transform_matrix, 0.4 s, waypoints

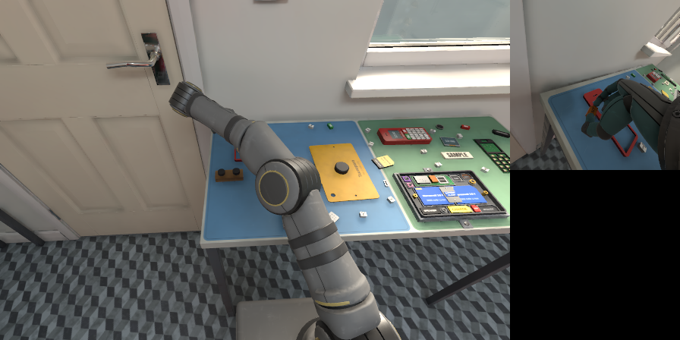R 627 216 839, 27 13 -96, 44 -90 0, 9, tips 14 23 90, 15 53 92, 5 37 57. Base. Head -3 48. Camera 19 155 1326, 67 -4 -74, -5 -100 0
matrix: 0.856 0.444 0.265 0.627 0.425 -0.896 0.128 0.216 0.295 0.003 -0.956 0.839; gripper: 0.009; thumb: 0.014 0.023 0.090; index: 0.015 0.053 0.092; middle: 0.005 0.037 0.057
base: 0.000 0.000 0.000
head: -0.053 0.839

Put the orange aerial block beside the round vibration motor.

matrix: 0.856 0.444 0.266 0.627 0.425 -0.896 0.128 0.217 0.295 0.004 -0.955 0.846; gripper: 0.007; thumb: 0.014 0.024 0.089; index: 0.016 0.050 0.090
head: -0.056 0.839
